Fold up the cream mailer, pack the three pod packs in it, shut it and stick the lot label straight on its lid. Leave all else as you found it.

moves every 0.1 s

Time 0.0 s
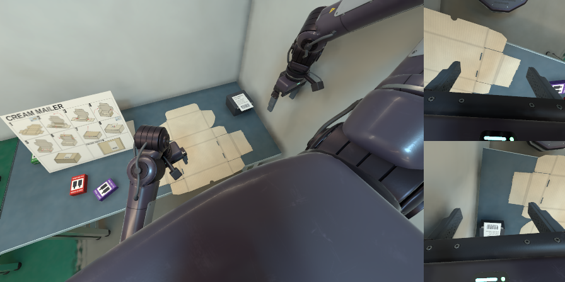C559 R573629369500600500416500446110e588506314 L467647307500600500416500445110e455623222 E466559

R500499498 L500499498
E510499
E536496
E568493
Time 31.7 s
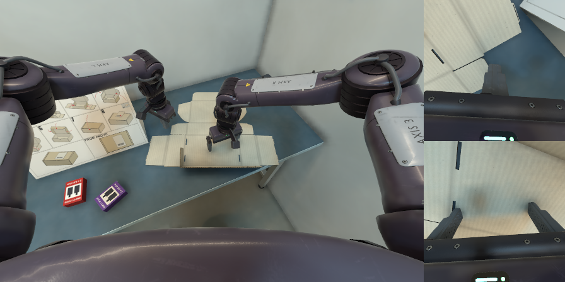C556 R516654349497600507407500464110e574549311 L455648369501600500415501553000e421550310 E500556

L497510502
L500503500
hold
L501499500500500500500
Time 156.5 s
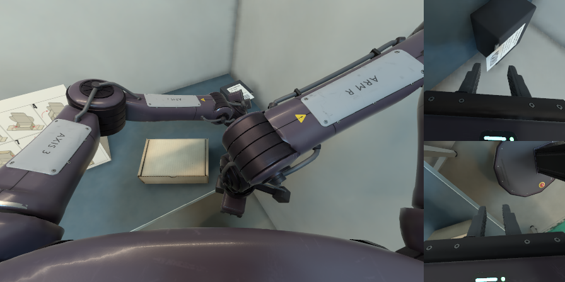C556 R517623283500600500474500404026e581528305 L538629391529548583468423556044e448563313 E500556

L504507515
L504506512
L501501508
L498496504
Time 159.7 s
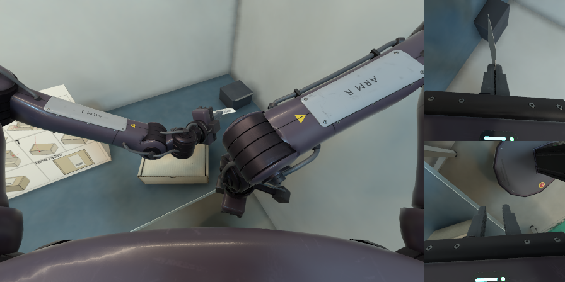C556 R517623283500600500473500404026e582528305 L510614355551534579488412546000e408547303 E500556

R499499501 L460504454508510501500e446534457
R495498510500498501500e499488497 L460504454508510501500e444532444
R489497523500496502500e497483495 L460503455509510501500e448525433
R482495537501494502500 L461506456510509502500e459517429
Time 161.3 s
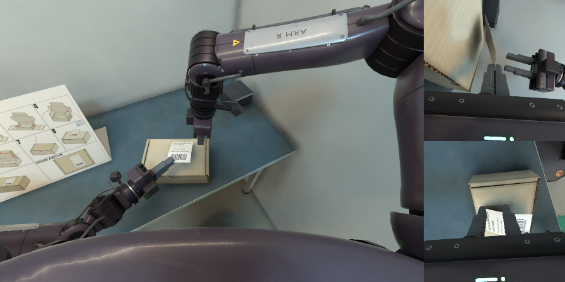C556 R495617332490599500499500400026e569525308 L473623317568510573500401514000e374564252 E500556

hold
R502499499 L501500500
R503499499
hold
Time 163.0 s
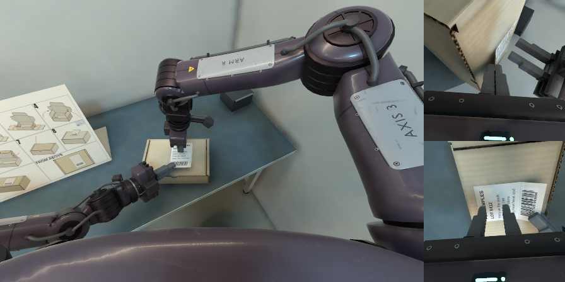C556 R476632332490599500500500400026e550535310 L472632316567536565500412548000e373559247 E500556

R500511499 L501496501484500500500
R501509498 L500497500490500500500
R501507499
hold
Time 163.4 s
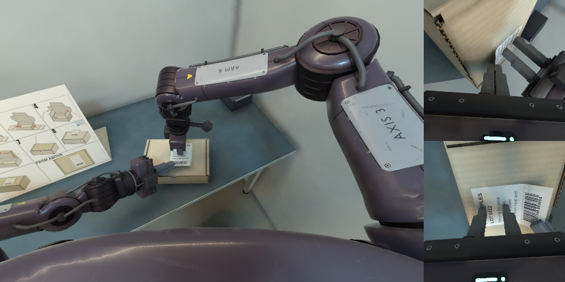C556 R476636333490599500500500400026e549538311 L472631316567546559499421562000e372556244 E500556

hold
R501504499 L501500499500501500513
hold
hold
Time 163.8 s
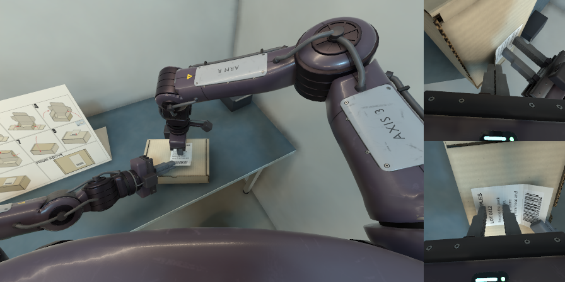C556 R476636333490599500500500400026e548538311 L472631317567546559500421562000e372556245 E500556

hold
hold
hold
L499498498
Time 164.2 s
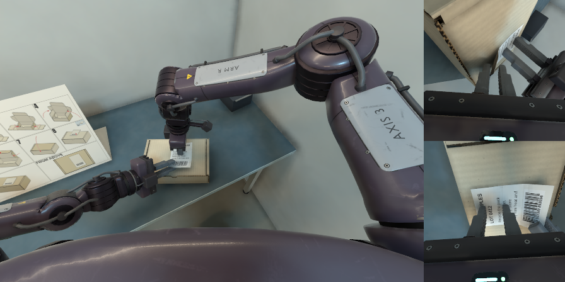C556 R476636333490600500500500400026e548538311 L472632316567546558500421562013e372556245 E500556

L490495495
L479493492
L465493491
R501503499 L454493492
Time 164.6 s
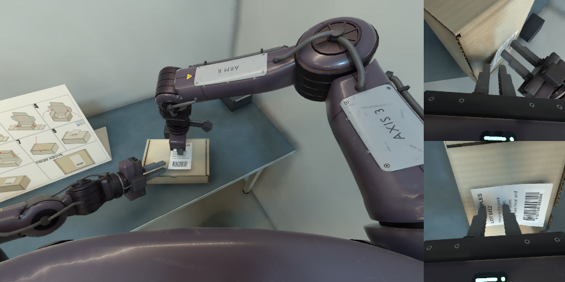C556 R476636333490599500500500400026e548538311 L462629314567546558500421562013e372549234 E500556

R501496498 L450494498e506481463
R501489495e501490498 L449495504
R501487483 L450494507
R502493471 L452495506
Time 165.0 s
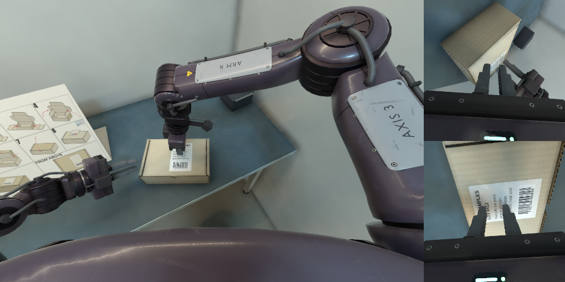C556 R476632329490599500500500400026e550534310 L439627315567546558500421562013e375542220 E500556

R502502474 L461496505
R502509484 L472497504
R501511493 L486498503
R501510497
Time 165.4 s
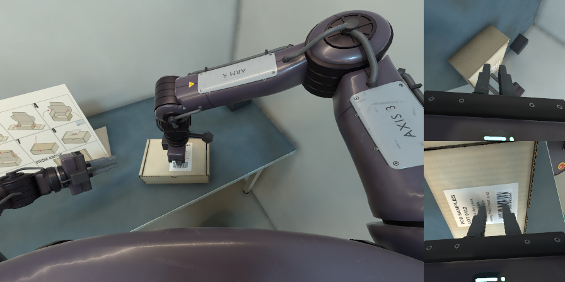C556 R476635322490599500500500400026e551536311 L426626317567546558500421562013e376540218 E500556

R501506499
hold
hold
hold
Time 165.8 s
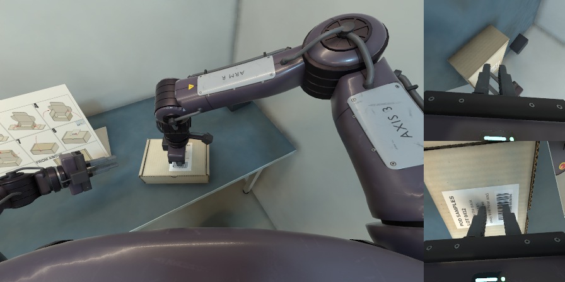C556 R476636322490599501500501400026e551537311 L426626317567546558500421562013e376540219 E500556

R501496499500500500540 L501500500500500500540
R502486498500500500540 L501499499500500500540
R507473498500500500540 L501499499500500500540
R516464496500500500540 L501499498500500500540
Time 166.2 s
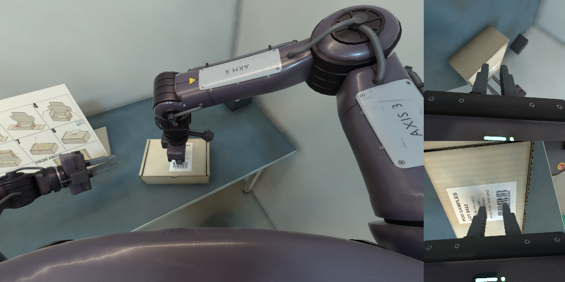C556 R478630321490600501500501400029e553533310 L426626317567546558500421562026e376540218 E500556

R530461494499500501540e532476495 L501499498500500500540
R541462493e542475492 L501499499500500500530
R546462492500500500500
R546463492
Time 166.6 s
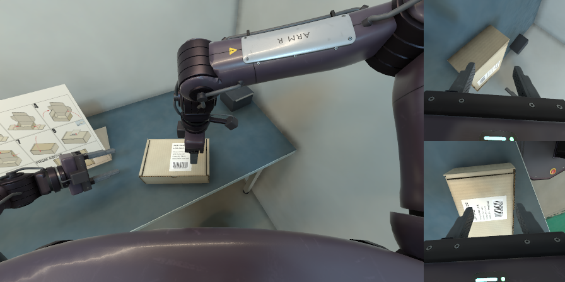C556 R493613319489599501500501400069e571523307 L426626317568546558500421562070e376540219 E500556

R536471493 L501499499
R525480495
R514489497
hold
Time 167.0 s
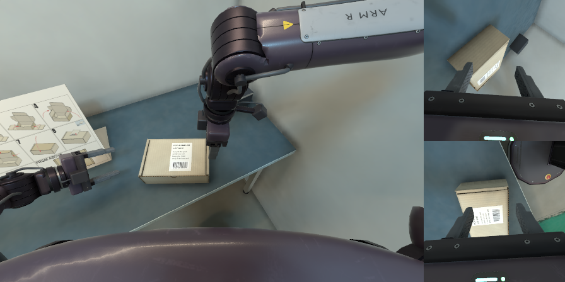C556 R504603317489599501500501400069e583519302 L426626317568545558500421562070e375541219 E500556

hold
hold
hold
hold
hold
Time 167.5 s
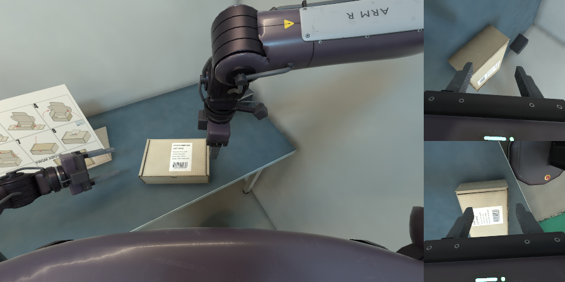C556 R505603317490599500500500400069e583519302 L426626317567546558500421562070e376541219 E500556

R502500498 L502499498
hold
hold
hold
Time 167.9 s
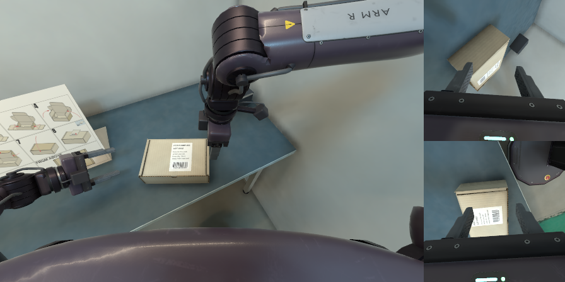C556 R505603316490599500500500400069e584519302 L426626317567546558500421562070e376540218 E500556

hold
hold
hold
hold
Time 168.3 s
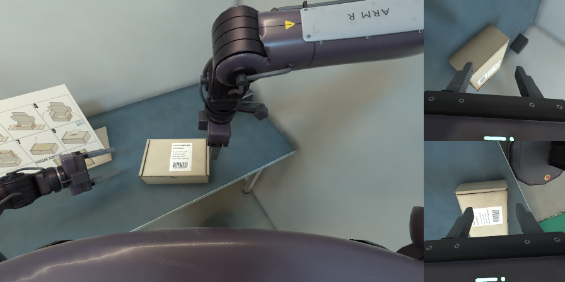C556 R505603316490599500500500400069e584519302 L426626317567546558500421562070e376540218 E500556

hold
hold
hold
hold
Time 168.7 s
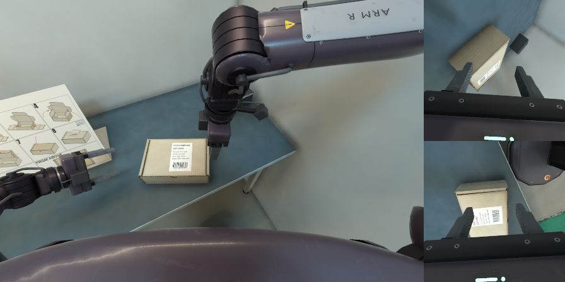C556 R505603316490599500500500400069e584519302 L426626317567546558500421562070e376540218 E500556

done
